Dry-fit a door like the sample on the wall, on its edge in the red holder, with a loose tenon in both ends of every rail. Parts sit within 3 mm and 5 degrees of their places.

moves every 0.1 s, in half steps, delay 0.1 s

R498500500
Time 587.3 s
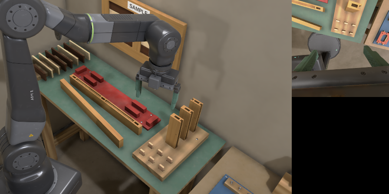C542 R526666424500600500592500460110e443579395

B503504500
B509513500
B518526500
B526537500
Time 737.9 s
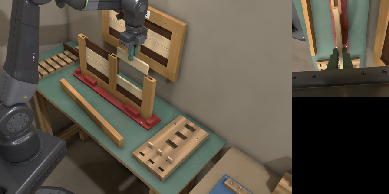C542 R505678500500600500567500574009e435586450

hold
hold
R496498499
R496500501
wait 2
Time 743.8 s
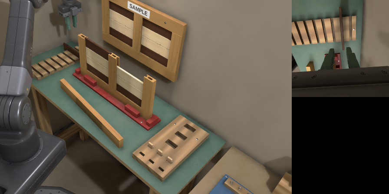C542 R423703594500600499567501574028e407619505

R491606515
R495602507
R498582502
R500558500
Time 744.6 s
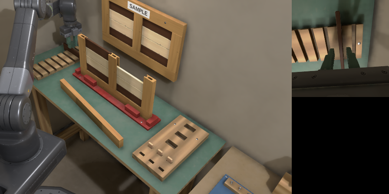C542 R421731598500600500567500574028e406634515

R502498498
hold
R505498497
R505498497
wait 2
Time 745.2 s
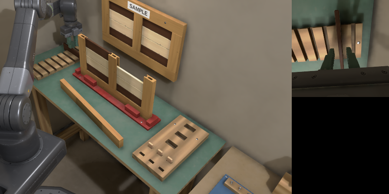C542 R422731598500600500567500574028e406634515

R500516498
R501532496
R501538496
R500530498500500500472
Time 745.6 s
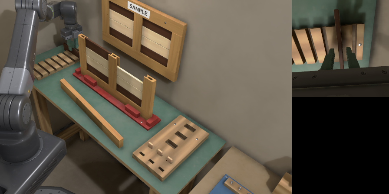C542 R422737598500600500567500574028e406636516

R500520498
hold
hold
R503498496
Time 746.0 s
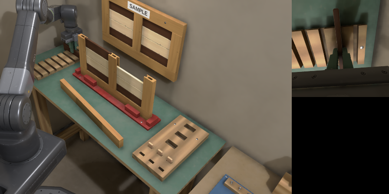C542 R422740598500600500567500574009e406638517

hold
hold
R500498498
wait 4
R498498498
hold
hold
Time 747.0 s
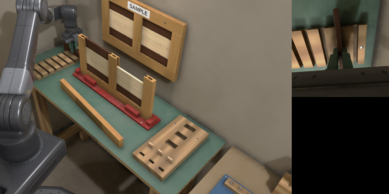C542 R422740598500600500567500574009e406638517

hold
R501482496
R501462496
R503436496
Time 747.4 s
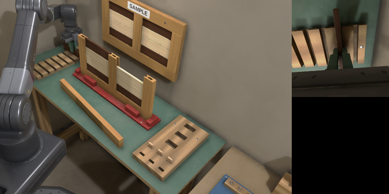C542 R422736598500600500567500574009e406636516

R503418496
R503400494
R504392488
R509388485
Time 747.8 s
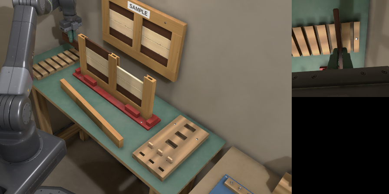C542 R422720597500600500567500574009e406629512

R511390480
R516394474
R520396467
R526400456
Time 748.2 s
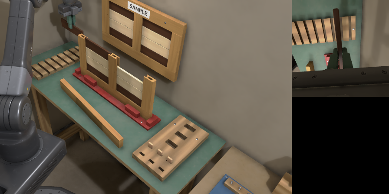C542 R425694592500600500567500574009e407616503

R534408443
R544424432
R550440421
R555458414
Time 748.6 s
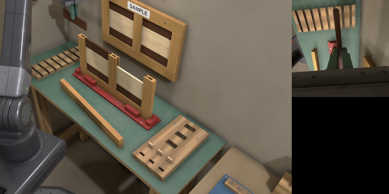C542 R434678578500600500568500574009e411603489

R559472410
R564482409
R566486409
R567486412
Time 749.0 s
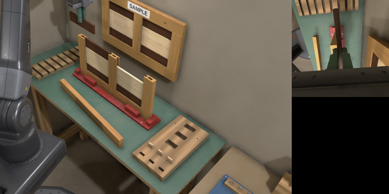C542 R447673559500600500568500574009e416593475

R567484412
R569484414
R571486414
R573486415
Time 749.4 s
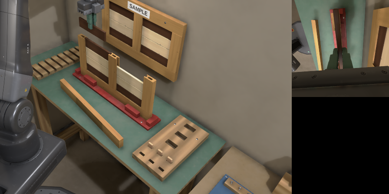C542 R462670541500600500567500574009e420587462

R573486417
R574486419
R576486421
R578486422
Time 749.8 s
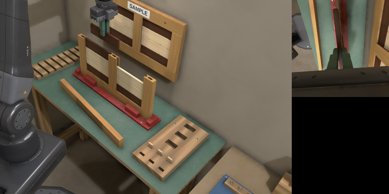C542 R476668526500600500567500574009e422585455

R578488422
R579496424
R579506428
R574526435
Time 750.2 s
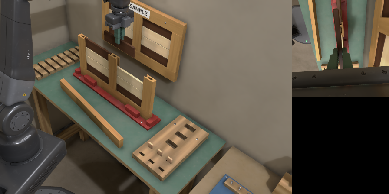C542 R495667508500600500567500574009e428584449

R564544446
R542552464
R519546483
R503526494
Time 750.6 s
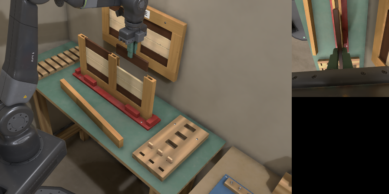C542 R505677500500600500567500574009e435586450

hold
R496498499
hold
hold
hold
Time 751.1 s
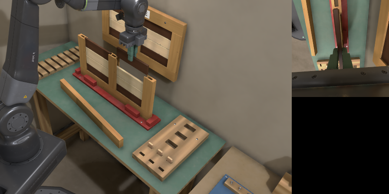C542 R505679500500600500567500574009e435586450

hold
R496498499
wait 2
R498498500
hold
R498502500
R496506499
R496510499
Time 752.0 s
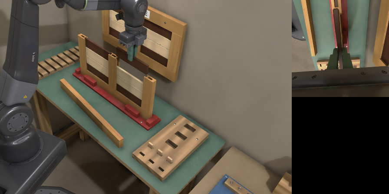C542 R505679500500600500567500574009e435586450

R496512499
R498518498
R498526498
R498536500
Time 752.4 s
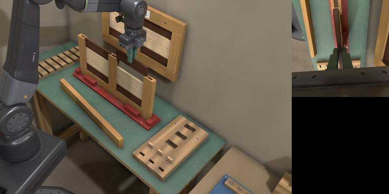C542 R505683500500600500567500574009e436587451

R498540500
R498536498
R498524498
R496512497
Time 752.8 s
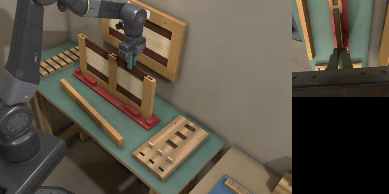C542 R505690500500600500567500574009e438588453

R496504499
hold
hold
R498502500500500500519
hold
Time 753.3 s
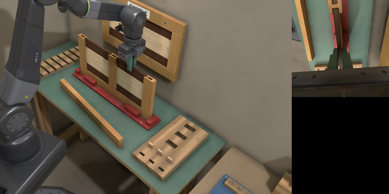C542 R505692500500600500567500574009e438588454

hold
R496500497
hold
hold
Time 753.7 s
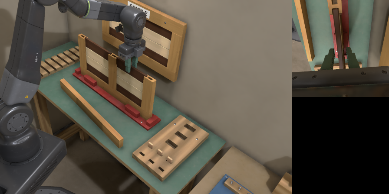C542 R505692500500600500567500574028e438588454

hold
hold
R498472498
R501446494
R513430472
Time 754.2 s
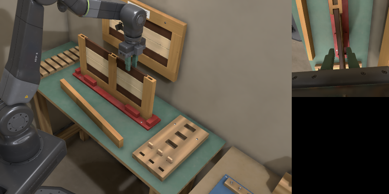C542 R505686500500600500567500574028e436587452

R527432446
R542456420
R550486407
R551508403
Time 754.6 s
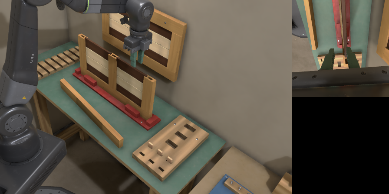C542 R512677487500600500567500574028e436585446

R551518403
R550524405500500500500
R550526405
R550526405
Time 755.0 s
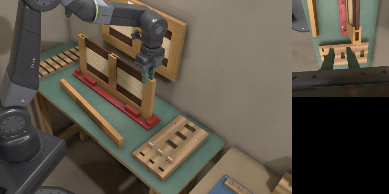C542 R524682464500600500567500574028e443586440

R548524405
R548526405
R550528405
R548538409
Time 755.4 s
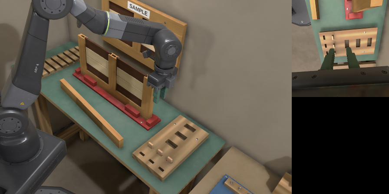C542 R535688443500600500567500574028e452589435

R544550416
R539566425
R533578435
R525590449
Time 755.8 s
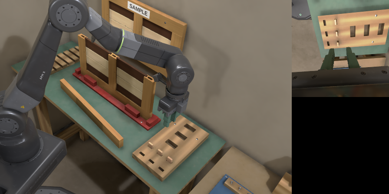C542 R544702427499600500567500574028e465596430

R519598461
R512602474
R507600483
R501584492
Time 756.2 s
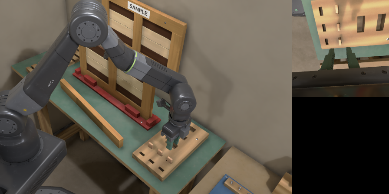C542 R548724421499600500567500574028e477605429

R498560498
R498528500
R498508500
hold
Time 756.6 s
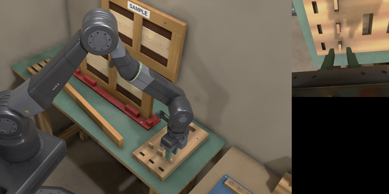C542 R548732420500600500567500574028e482609429

R498498500
R498500500
R498514500
R498528500
R498532500
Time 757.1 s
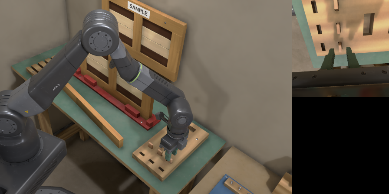C542 R548734420500600500567500574028e482609429

R498528500500500500472
R498516500
R498506500
hold
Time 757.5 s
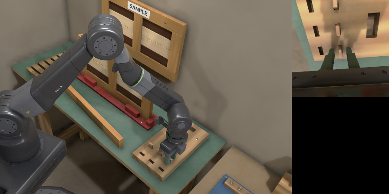C542 R548739420500600500567500574022e485613429

hold
hold
hold
hold
R500482500
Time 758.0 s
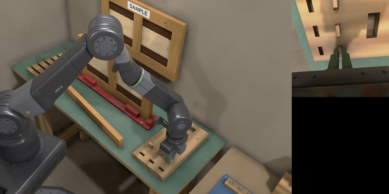C542 R548740420500600500567500574007e485613429

R498464500
R498442502
R495428503
R495410507
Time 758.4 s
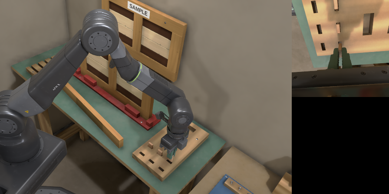C542 R548731420500600500567500574007e482609429

R494400513
R490396523
R487400532
R483406544
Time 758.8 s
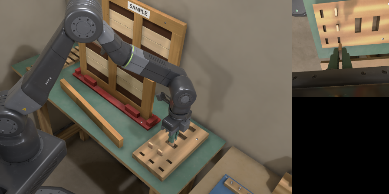C542 R546707425500600500567500574007e468598430

R479410553
R473420563
R470430572
R466442582
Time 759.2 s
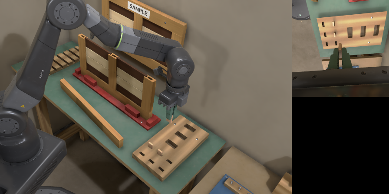C542 R541690438500600500567500574007e457591433

R465450588
R465456591
R465458591
R463462591
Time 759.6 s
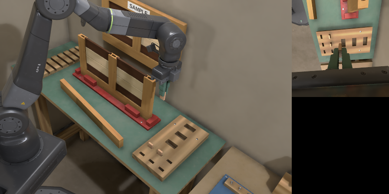C542 R535681455500600500567500574007e451589438

R462466593
R460476593
R463490587
R473512563
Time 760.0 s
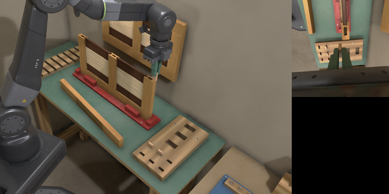C542 R526675477500600499567500574007e445588445

R484528536
R492522513
hold
R498498500
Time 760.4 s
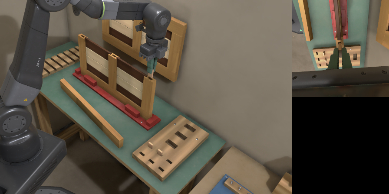C542 R525680482500600500567500574007e445589447

hold
hold
R496504497
R497508495
R496512497
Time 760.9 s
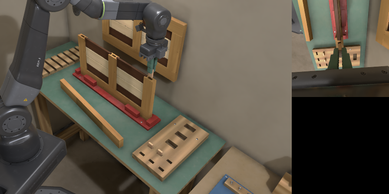C542 R525680482500600500567500574007e445589447

R496514497
R498520500
R498524500
R498522500
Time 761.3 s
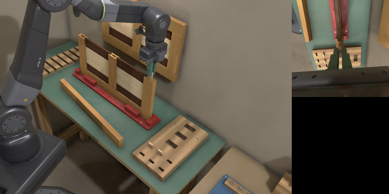C542 R525683482500600500567500574007e446589448

R496516499
hold
hold
R498502500
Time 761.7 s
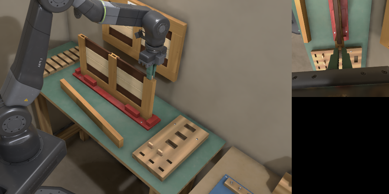C542 R525687482500600500567500574007e447590448

hold
R498502500500500500523
hold
hold
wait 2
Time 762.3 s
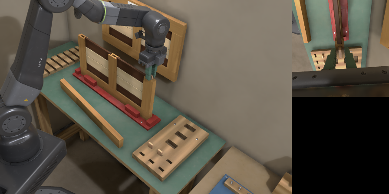C542 R525687482500600500567500574029e447590449

hold
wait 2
R496472497
R499450492
R506450464
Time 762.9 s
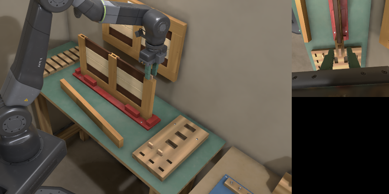C542 R525682481500600500567500574030e446589447

R515470434
R520504414
R521536410
R520558414
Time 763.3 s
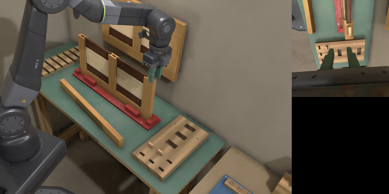C542 R529682465500600500567500574030e447588441

R520564418
R518564418
R517566420
R519570424
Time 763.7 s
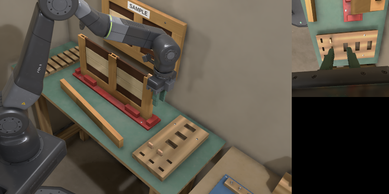C542 R534697448500600500567500574030e455591437

R518576428
R515580436
R511586443
R509590455
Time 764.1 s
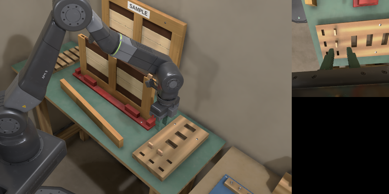C542 R537712435499600500567500574030e463595434

R508590465
R503576480
R500556490
R498528498
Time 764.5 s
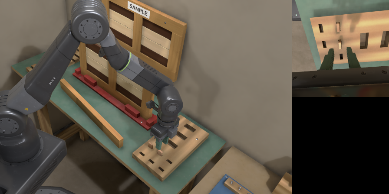C542 R539731428500600500567500574030e476604433

hold
hold
hold
R498516500
R496532501
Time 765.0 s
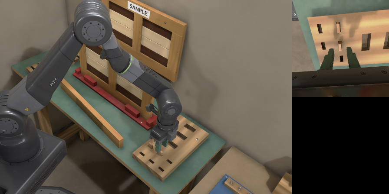C542 R539732428500600500567500574030e477605434

R496534501
R498526500500500500470
R498516500
R498506500
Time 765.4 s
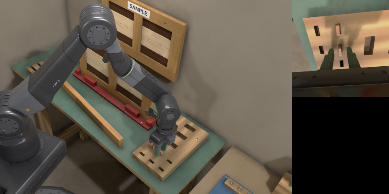C542 R539739429500600500567500574030e480608434

hold
hold
hold
hold
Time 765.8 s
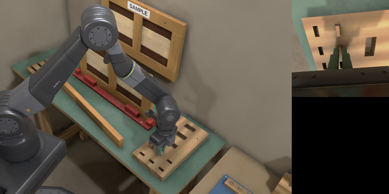C542 R539739429500600500567500574007e481609434

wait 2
R498482500
R498462500
R495438503
R492422511
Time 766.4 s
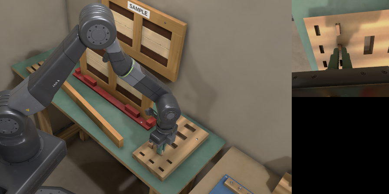C542 R539734429500600500567500574007e476605434

R482408525
R473404540
R464412557
R458422568
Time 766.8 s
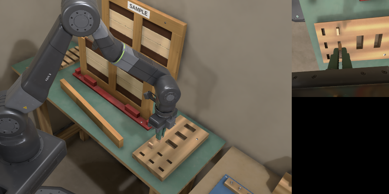C542 R535715435500600500567500574007e462595435

R453432575
R448440581
R446446584
R445450586
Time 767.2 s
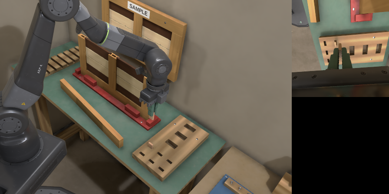C542 R525701452500600500567500574007e449588439

R447452587
R447452587
R445450586
R445450586
